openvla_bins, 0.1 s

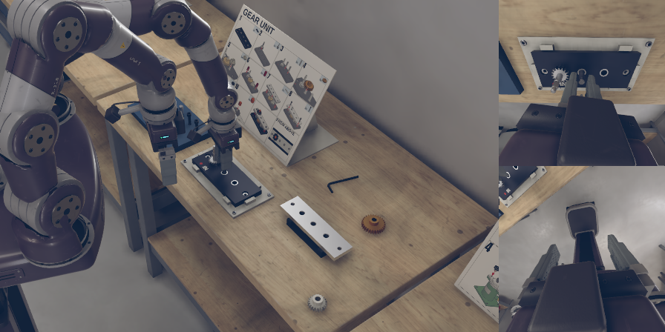R -174 -8 1354, 0 73 68, 28 66 -70, 94. L -67 -12 1758, 0 73 68, 43 62 -66, 21. Base. Camera 1256, 0 -73 -68

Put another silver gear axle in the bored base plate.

128 128 128 128 128 128 255 126 118 122 128 128 128 56 128 128 128
